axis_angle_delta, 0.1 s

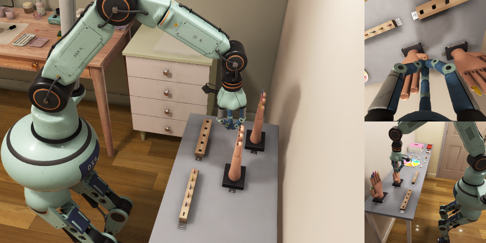R 526 112 181, 6 0 -100, 71 70 4, 0, tips 0 -8 146, 7 4 146, -7 4 147. Base. Camera 588 -789 938, -19 74 -64, 97 25 1

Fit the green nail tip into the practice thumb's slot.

position: 2.3 -0.5 0.1; rotation: -0.04 -0.02 1.00 13.7; gripper: 0.1; thumb: 0.0 0.8 -0.3; index: -1.0 -0.4 -0.6; middle: 1.1 -0.7 -0.7
base: 0.0 0.0 0.0
